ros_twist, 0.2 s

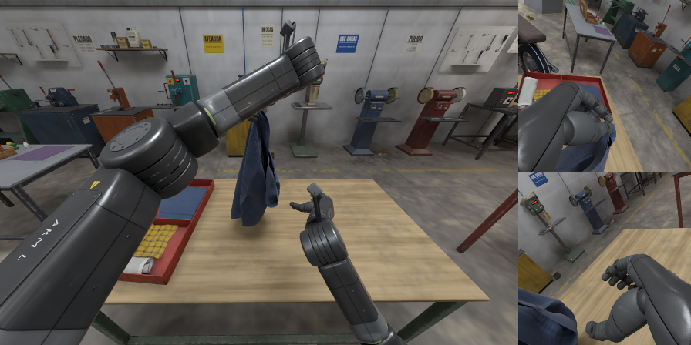R 500 -149 1122, 81 37 -45, 41 -91 -1, 67, tips 15 6 124, 21 88 125, 4 88 125, -13 89 122, -28 88 109. L 637 2 1381, 81 -9 -58, -6 -100 7, 0, tips 15 -45 125, 20 -59 126, 2 -49 126, -13 -47 121, -28 -49 109. Base. Camera 83 -2 1496, 84 -1 -54, -1 -100 0

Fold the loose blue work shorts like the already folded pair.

right_twist: {linear: {x: 0.000, y: 0.000, z: 0.000}, angular: {x: 0.00, y: 0.00, z: 0.00}}
right_gripper: {position: 0.067}
right_thumb: {thumb_x: 0.000, thumb_y: 0.000, thumb_z: 0.000}
right_index: {index_x: 0.000, index_y: 0.000, index_z: 0.000}
right_middle: {middle_x: 0.000, middle_y: 0.000, middle_z: 0.000}
right_ring: {ring_x: 0.000, ring_y: 0.000, ring_z: 0.000}
right_little: {little_x: 0.000, little_y: 0.000, little_z: 0.000}
left_twist: {linear: {x: 0.000, y: 0.000, z: 0.000}, angular: {x: 0.00, y: 0.00, z: 0.00}}
left_gripper: {position: 0.000}
left_thumb: {thumb_x: 0.000, thumb_y: 0.000, thumb_z: 0.000}
left_index: {index_x: 0.000, index_y: 0.000, index_z: 0.000}
left_middle: {middle_x: 0.000, middle_y: 0.000, middle_z: 0.000}
left_ring: {ring_x: 0.000, ring_y: 0.000, ring_z: 0.000}
left_little: {little_x: 0.000, little_y: 0.000, little_z: 0.000}
cmd_vel: {linear: {x: 0.000, y: 0.000}, angular: {z: 0.00}}
